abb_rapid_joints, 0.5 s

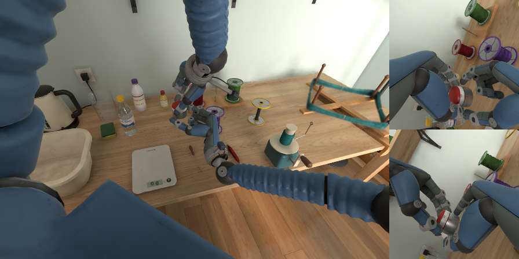R joints 68 -1 68 81 -56 46 46, 599 402 170, -3 99 14, 100 3 0, 48, tips 27 24 198, 27 126 200, 11 70 120, -18 65 107. L joints 148 -11 0 120 -83 -33 96, 602 408 220, -20 48 -86, -92 -40 0, 53, tips 26 -31 198, 42 -111 200, 10 -110 199, -18 -68 90. Torso joints 225. Head 30 42. Camera 93 45 645, 64 37 -67, 50 -87 0
T_ROB_R: MoveAbsJ [67.5,-1.1,68.1,80.5,-56.5,46.2,46.2], vmax, fine, tool0;
T_ROB_R: g_MoveTo 48.4;
T_ROB_R: Set_thumb [26.8,23.6,197.9];
T_ROB_R: Set_index [26.9,125.7,199.6];
T_ROB_R: Set_middle [10.6,70.1,119.6];
T_ROB_R: Set_ring [-18.2,64.6,106.7];
T_ROB_L: MoveAbsJ [147.9,-11.0,-0.2,120.0,-83.4,-32.7,95.7], vmax, fine, tool0;
T_ROB_L: g_MoveTo 53.4;
T_ROB_L: Set_thumb [26.4,-31.3,197.7];
T_ROB_L: Set_index [42.0,-111.3,199.9];
T_ROB_L: Set_middle [10.5,-109.8,199.5];
T_ROB_L: Set_ring [-18.3,-68.2,90.5];
Set_torso [224.7];
Set_head [30.0,42.0];

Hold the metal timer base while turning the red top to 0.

T_ROB_R: MoveAbsJ [67.5,-1.2,68.1,80.5,-56.4,46.2,46.2], vmax, fine, tool0;
T_ROB_R: g_MoveTo 40.0;
T_ROB_R: Set_thumb [26.8,29.6,197.9];
T_ROB_R: Set_index [26.9,120.7,199.6];
T_ROB_R: Set_middle [10.6,70.2,120.1];
T_ROB_R: Set_ring [-18.2,65.3,106.5];
T_ROB_L: MoveAbsJ [147.9,-10.7,-0.1,119.8,-83.0,-32.8,94.9], vmax, fine, tool0;
T_ROB_L: g_MoveTo 38.8;
T_ROB_L: Set_thumb [27.5,-44.2,195.9];
T_ROB_L: Set_index [40.9,-104.1,198.5];
T_ROB_L: Set_middle [10.4,-104.2,197.7];
T_ROB_L: Set_ring [-18.3,-68.2,90.4];
